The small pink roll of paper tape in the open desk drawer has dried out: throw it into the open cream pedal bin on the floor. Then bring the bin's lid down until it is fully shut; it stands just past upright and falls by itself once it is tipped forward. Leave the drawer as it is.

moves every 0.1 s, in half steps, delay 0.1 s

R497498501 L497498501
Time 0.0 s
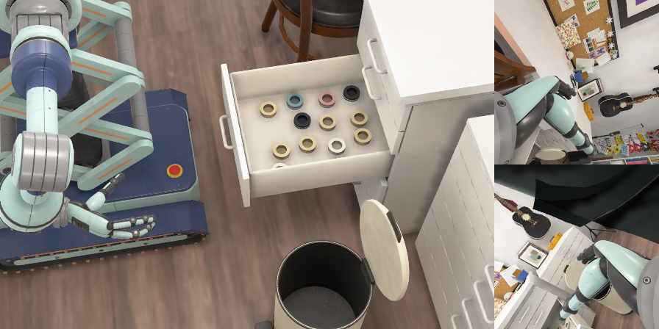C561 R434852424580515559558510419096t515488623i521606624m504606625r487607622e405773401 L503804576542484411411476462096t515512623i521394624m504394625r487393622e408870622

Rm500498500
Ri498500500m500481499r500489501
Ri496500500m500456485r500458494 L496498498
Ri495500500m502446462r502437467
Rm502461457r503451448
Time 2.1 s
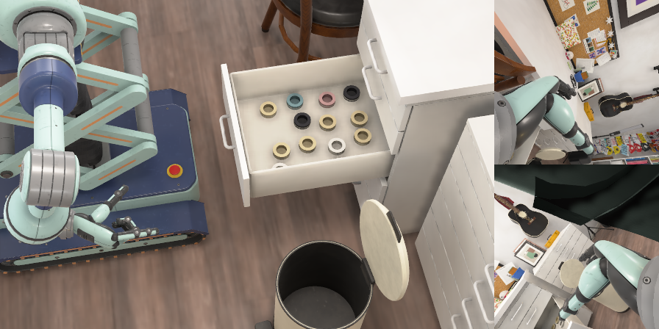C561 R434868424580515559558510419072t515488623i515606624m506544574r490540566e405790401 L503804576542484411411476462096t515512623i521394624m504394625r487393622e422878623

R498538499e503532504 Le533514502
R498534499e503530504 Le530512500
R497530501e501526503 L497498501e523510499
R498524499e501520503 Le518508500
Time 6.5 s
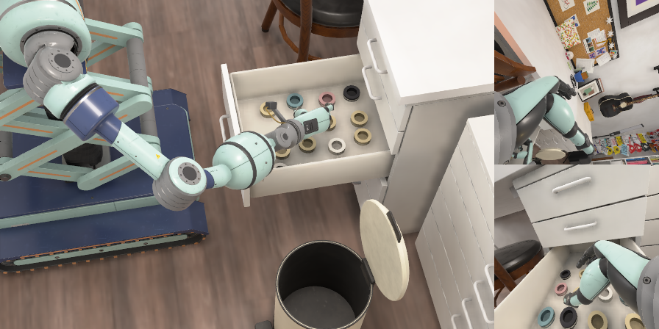C561 R540924529506569572600490501040t515509625i515584625m506544575r490541566e459859446 L503804576542484411411476462096t515512623i521394624m504394625r487393622e430882624

R530558581475522509500
R519560567479518505500
R512552551484516501500
R505534530490510497500
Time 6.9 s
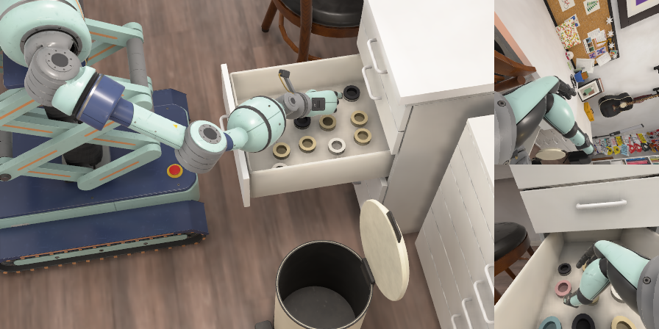C561 R546937544510580559599496488040t515509625i515584625m506544575r490541566e465863467 L503804576542484411411476462096t515512623i521394624m504394625r487393622e430882624

hold
R494502499
hold
R495500502
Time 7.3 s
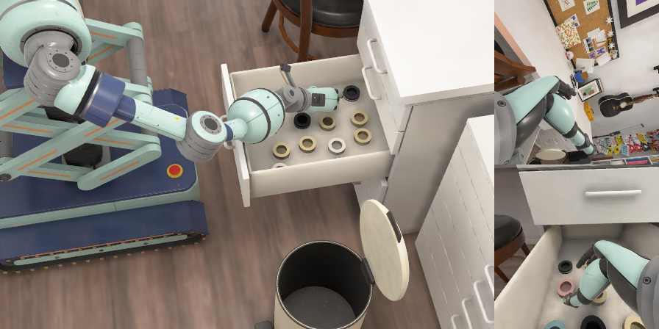C561 R547940547513582556599494486040t515509625i515584625m506544575r490541566e464865470 L503804576542484411411476462096t515512623i521394624m504394625r487393622e430882624

R498516504
R500536509
R499546511499500502500
R498544517
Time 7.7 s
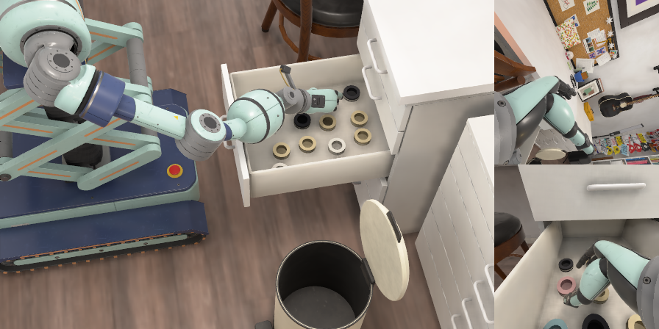C561 R548944548513582556599494486040t515509625i515584625m506544575r490541566e463867473 L503804576542484411411476462096t515512623i521394624m504394625r487393622e430882624

R498534517
R493528517
R493518514
R490510515
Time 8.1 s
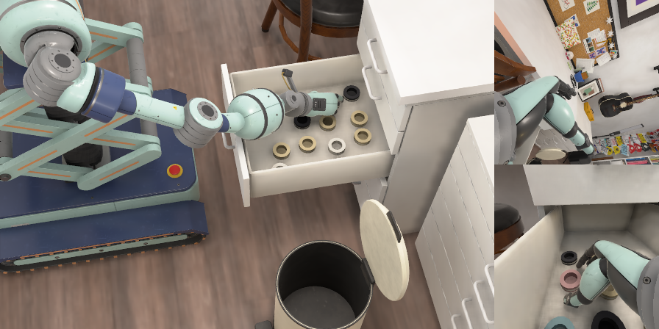C561 R549952551512582556599495486040t515509625i515584625m506544575r490541566e461872485 L503804576542484411411476462096t515512623i521394624m504394625r487393622e430882624

R489502508
R487498502
hold
hold
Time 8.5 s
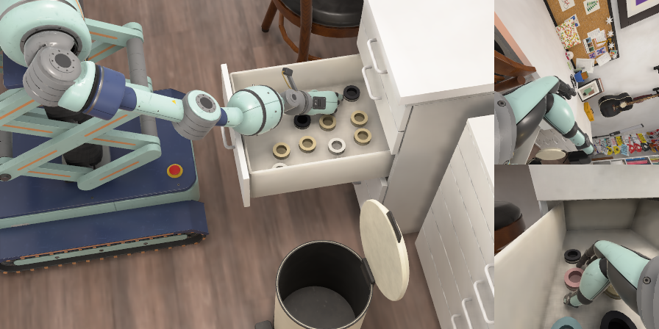C561 R549954554512582556599495486040t515509625i515584625m506544575r490541566e461872490 L503804576542484411411476462096t515512623i521394624m504394625r487393622e430882624

hold
hold
hold
R486496497
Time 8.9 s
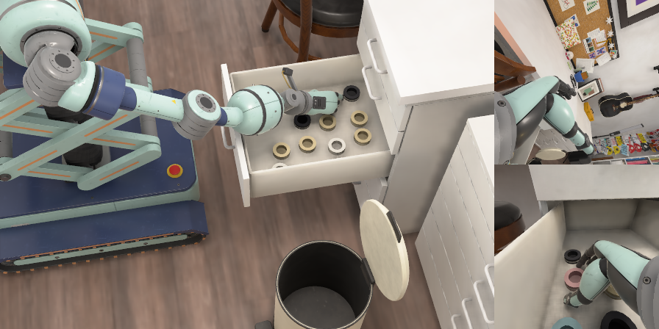C561 R549954554512582556599495486040t515509625i515584625m506544575r490541566e461873490 L503804576542484411411476462096t515512623i521394624m504394625r487393622e430882624

hold
hold
R486496497
hold
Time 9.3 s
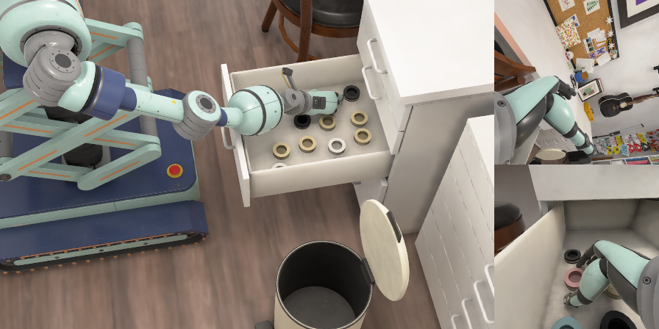C561 R549954554512582556599495486040t515509625i515584625m506544575r490541566e461873489 L503804576542484411411476462096t515512623i521394624m504394625r487393622e430882624

Rt500502500i500497500
Rt500506500i500494500
Rt500509500i500491500
Rt500510500i500490500
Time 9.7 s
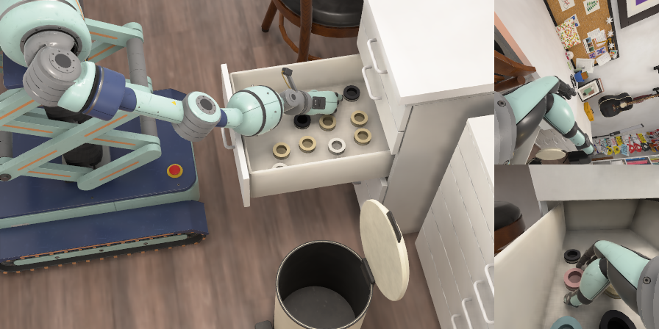C561 R549954554512582556599495486037t515511625i515581625m506544575r490541566e461873489 L503804576542484411411476462096t515512623i521394624m504394625r487393622e430882624

Rt500510500i500495500
Rt500499500i500499500
Rt500504499i500493499m500500498r500500498
Rt501509498i501487498m500500497r500500497
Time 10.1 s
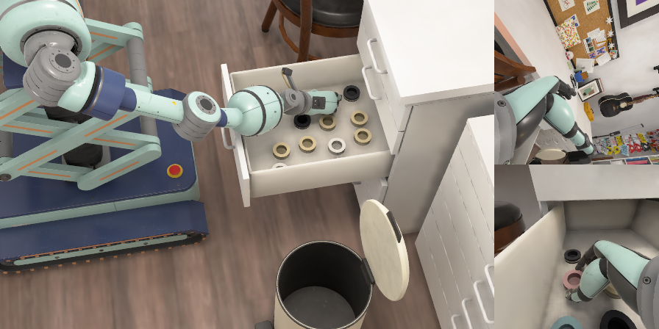C561 R549954554512582556599495486028t515517625i515575626m506544574r490541566e461873489 L503804576542484411411476462096t515512623i521394624m504394625r487393622e430882624

Rt501513497i501486497m500500497r500500497
Rm500500497r500500497
Rt501516497i502485497m500500497r500500497
Rm500500497r500500497
Rm500500497r500500497
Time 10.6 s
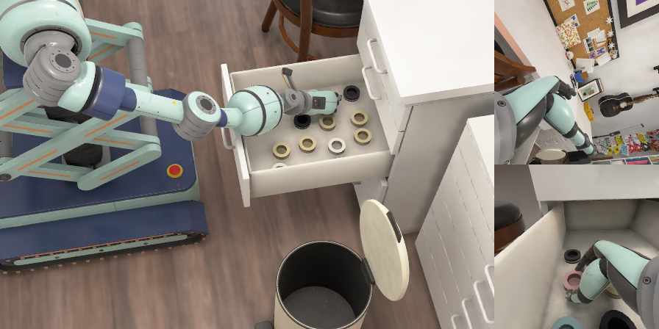C561 R549954554512582556599495486026t515517624i515573625m506544569r490541561e461873489 L503804576542484411411476462096t515512623i521394624m504394625r487393622e430882624

R488494496
R487484491m500500497r500501497
R486470484501502498500
R484452474503504495500m500500497r500501498e505494444
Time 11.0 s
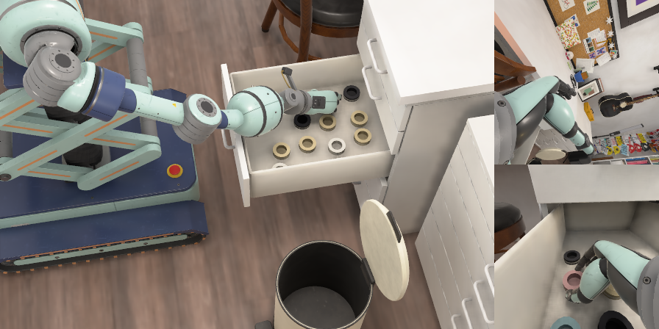C561 R549951552514582556599494485026t515517624i516573625m506544566r490542557e461872483 L503804576542484411411476462096t515512623i521394624m504394625r487393622e430882624

R481442467506504489500e499496429
R479428453507508483500m500501498r500501499
R474420441508510477500
R474418430506512471500
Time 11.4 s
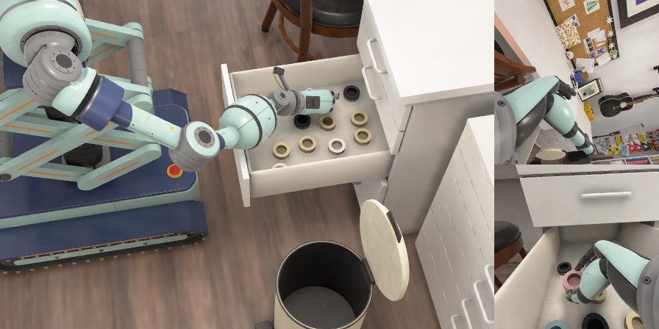C561 R545936543526577558596483479027t515517624i516573625m506545563r490543556e458873462 L503804576542484411411476462096t515512623i521394624m504394625r487393622e430882624

R475422423504512471500e459514420
R476428417502510470500e460504425
R478434409498508470500
R479444403494508472500
